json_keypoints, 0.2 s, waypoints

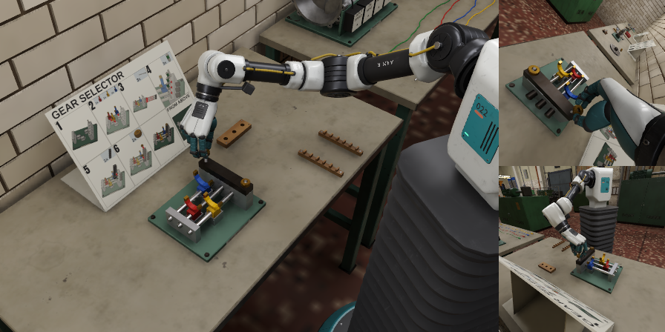R 484 -450 986, 0 0 -100, 70 71 0, 18, tips 15 29 124, 24 62 126, 6 62 125, -10 42 56, -22 42 51. Base. Camera 741 514 1954, -26 -65 -72, -93 36 1
{"arm": {"points": [484.2, -449.3, 1105.6, 470.9, -463.2, 985.6, 497.2, -436.4, 985.5], "thumb": [15.4, 29.0, 124.1], "index": [23.9, 61.6, 125.7], "middle": [6.3, 61.6, 125.2], "ring": [-9.8, 41.9, 56.2], "little": [-21.8, 41.6, 51.1]}, "base": [0.0, 0.0, 0.000]}

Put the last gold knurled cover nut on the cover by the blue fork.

{"arm": {"points": [485.6, -447.6, 1093.6, 477.0, -455.9, 973.6, 493.9, -440.1, 973.6], "thumb": [16.3, 43.7, 120.2], "index": [22.6, 53.9, 123.4], "middle": [6.0, 54.7, 122.3], "ring": [-9.9, 42.1, 56.0], "little": [-21.4, 41.6, 51.1]}, "base": [0.2, 0.1, 0.000]}
